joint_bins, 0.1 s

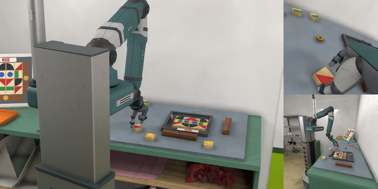R joints -7 62 131 -53 23, 456 77 49, 6 25 -97, 98 -20 1, 32, tips 15 14 124, 15 79 125, 6 43 74. Torso joints 810. Base. Camera -1081 -833 821, 82 47 -33, 51 -86 2

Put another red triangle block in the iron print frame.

126 126 127 132 107 86 128 128 128 128 128 128 128 128 128 128 128 128 128
